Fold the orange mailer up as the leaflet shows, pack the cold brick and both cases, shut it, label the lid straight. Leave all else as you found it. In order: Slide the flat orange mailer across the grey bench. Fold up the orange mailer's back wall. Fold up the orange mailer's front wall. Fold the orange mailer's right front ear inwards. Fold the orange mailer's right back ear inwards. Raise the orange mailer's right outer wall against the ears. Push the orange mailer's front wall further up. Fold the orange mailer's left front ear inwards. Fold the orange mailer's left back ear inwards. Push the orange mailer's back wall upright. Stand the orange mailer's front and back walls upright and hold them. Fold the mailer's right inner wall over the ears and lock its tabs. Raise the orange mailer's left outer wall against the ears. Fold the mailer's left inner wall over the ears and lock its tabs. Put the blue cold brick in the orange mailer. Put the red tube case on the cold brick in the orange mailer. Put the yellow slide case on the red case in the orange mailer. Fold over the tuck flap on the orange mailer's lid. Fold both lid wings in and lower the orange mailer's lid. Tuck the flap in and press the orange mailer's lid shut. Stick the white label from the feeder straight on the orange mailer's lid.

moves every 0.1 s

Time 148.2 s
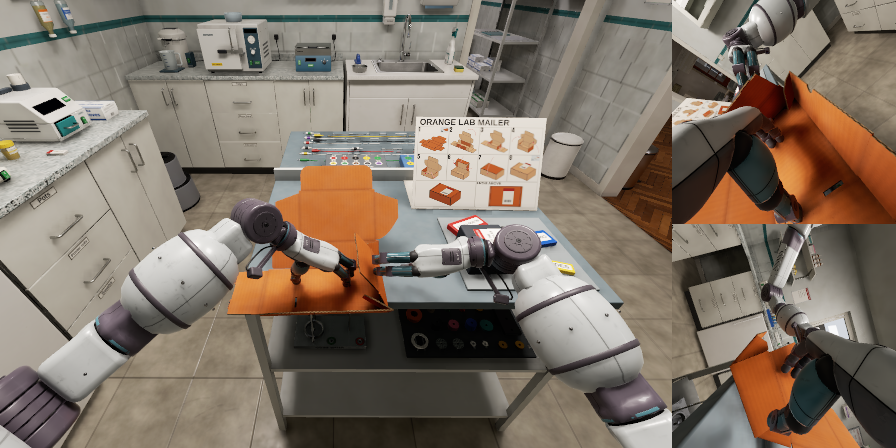C538 R534630378439562549421455459069t522513653i529602655m505603654e618632263 L490647382502597525400502499104t518505653i529380654m506381654e390617291 E500538

Ri500507500
hold
hold
Ri501505499
Lt504497501
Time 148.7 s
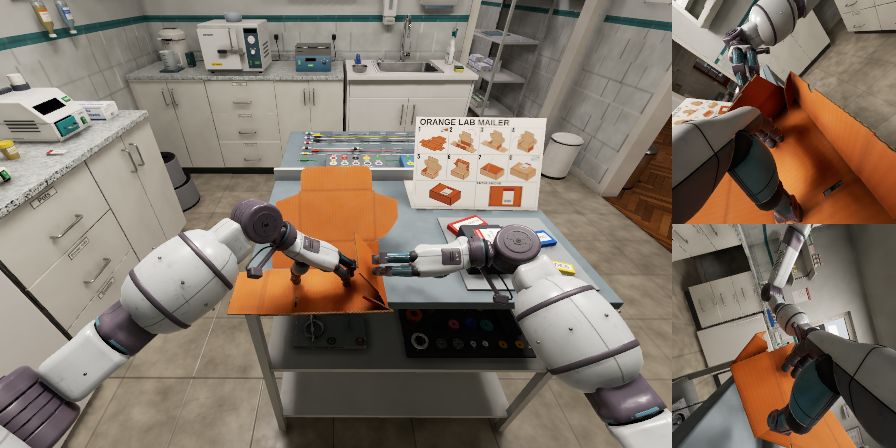C538 R534630378439562549421455459070t522513653i529605654m505603654e618632263 L490647382502597525400502499104t518505653i529380654m506381654e390617291 E500538

hold
Ri501503500
hold
Ri501502501
hold
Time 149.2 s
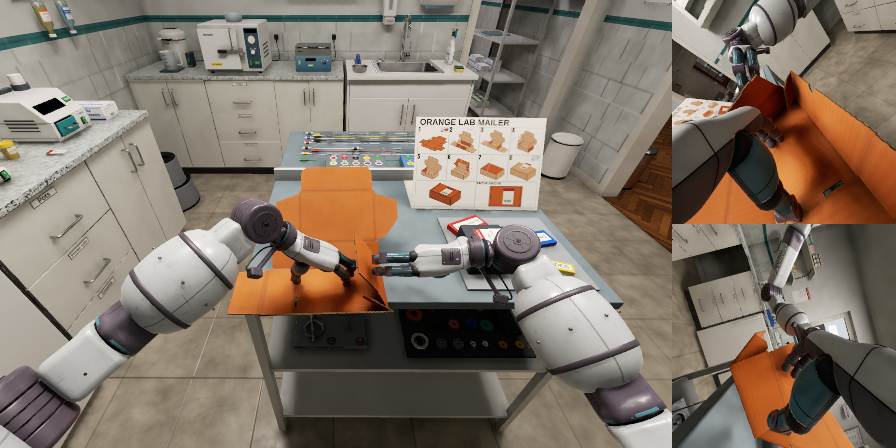C538 R534630378439562549421455459071t522513653i530605655m505603654e618632263 L490647382502597525400502499104t518505653i529380654m506381654e390617291 E500538

R500502501t500499500m500501500
R516496501499504495500t500495500i501506500m500505500
R536488502498509489500t500492500i501511499m500508500
R547479503497511485500t500490500i501514499m500510500
R545474503494511485500t500489500i500515499m501510500 Li501502501
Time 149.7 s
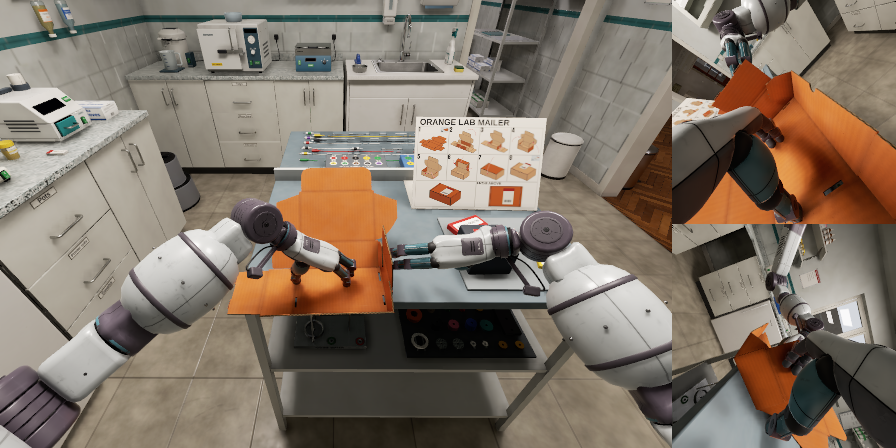C538 R549623378456572553410467471091t522504653i531618654m505613654e628625260 L490647382502597525400502499104t518505653i529380654m506381654e390617291 E500538

R534468505490511485500t500491500i500512499m501508500 L499504501
R522465505487511485500i499500500m500505500 L498495501t504496501
R506468503484513488500i499495501 L497482500t504495501i501503500m500501500
R492475499482517491500 L495470499t502500500i500499500m500499500
R477484496482521495500 L490464496498499499500
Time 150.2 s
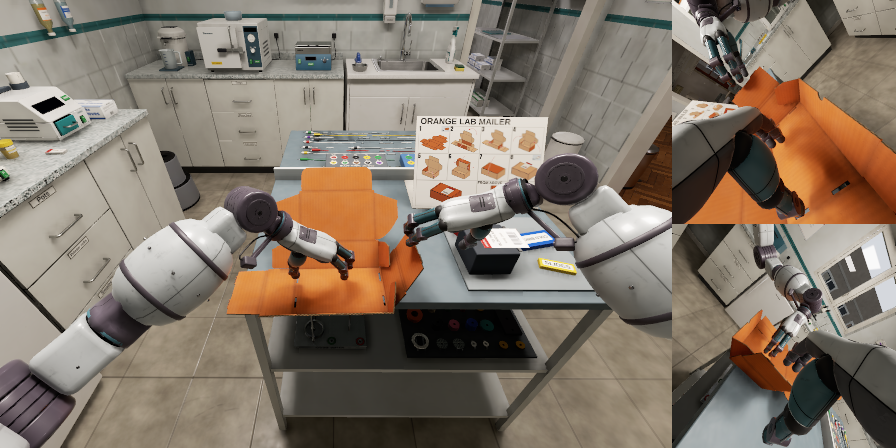C538 R556609378486591538401484502103t521496653i530620655m506619654e639606269 L489638381503597524400504499100t521501654i530381655m506381655e389614292 E500538

R469492495483525498500i500499500 L485461495497498499500m500499500
R464497495484526500500 L479463494496496497500
R463499494484526501500 L472471493495492495500t500501500
R463501493484526500500 L464481492494487490500e469496475
R463504491484526499500 L457489490492483486500
